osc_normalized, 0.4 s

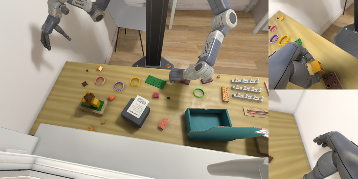R 409 -546 1029, 10 0 -99, 68 -73 7, 96, tips 15 -12 123, 21 106 124, 4 106 125, -13 107 122, -28 104 102. L 469 116 788, -13 6 -99, 42 91 0, 14, tips 15 -27 124, 16 -69 125, 6 -44 69, -10 -40 61, -21 -40 55. Base. Camera 967 -60 1521, -49 -9 -87, -7 100 -7

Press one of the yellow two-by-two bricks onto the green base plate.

[0.000, 0.000, 0.000, 0.000, 0.000, 0.000, -1.00, 0.000, 0.000, 0.000, 0.000, 0.000, 0.000, 0.000, 0.000, 0.000, 0.000, 0.000, 0.000, 0.000, 0.000, 0.000, 0.047, 0.002, 0.112, -0.021, -0.056, -0.001, 1.00, 0.000, 0.000, 0.000, 0.000, 0.000, 0.000, 0.000, 0.000, -0.029, 0.001, -0.006, -0.016, -0.005, -0.004, -0.016, 0.000, 0.000, 0.000]
